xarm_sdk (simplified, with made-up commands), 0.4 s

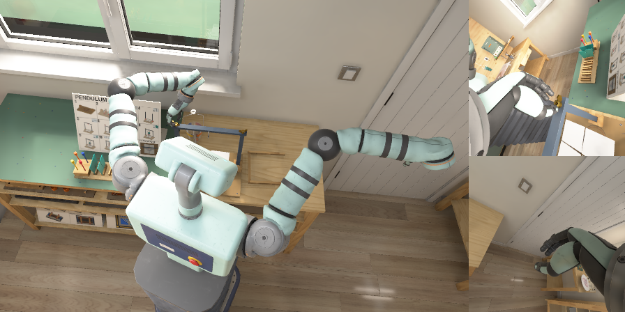R 448 -549 615, 1 0 -100, 99 -12 1, 22, tips 12 22 104, 20 56 105, 5 57 105. L 418 302 363, -1 0 -100, 95 -32 0, 18, tips 12 -24 104, 20 -55 105, 5 -55 105. Base. Camera -322 -206 1486, 52 16 -84, 40 -91 7
right.set_servo_cartesian([447.5, -548.9, 615.0, 179.7, -0.1, 83.1])
right.set_gripper_position(233)
right.move_thumb(12.4, 21.9, 104.1)
right.move_index(20.2, 56.1, 105.0)
right.move_middle(5.5, 57.1, 105.0)
left.set_servo_cartesian([417.7, 302.2, 363.2, -179.7, 0.1, 71.3])
left.set_gripper_position(187)
left.move_thumb(12.0, -24.4, 104.0)
left.move_index(20.4, -54.8, 105.3)
left.move_middle(5.3, -54.8, 104.7)
base.move(0.0, 0.0, 0.0)

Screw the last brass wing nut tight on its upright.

right.set_servo_cartesian([447.2, -548.5, 615.3, 179.7, 0.0, 83.1])
right.set_gripper_position(235)
right.move_thumb(12.8, 22.0, 104.0)
right.move_index(20.1, 56.1, 104.9)
right.move_middle(5.6, 56.8, 105.0)
left.set_servo_cartesian([417.6, 303.4, 345.2, -179.8, 0.2, 73.7])
left.set_gripper_position(185)
left.move_thumb(12.2, -25.2, 103.3)
left.move_index(20.3, -54.8, 105.3)
base.move(0.1, 0.1, 0.0)
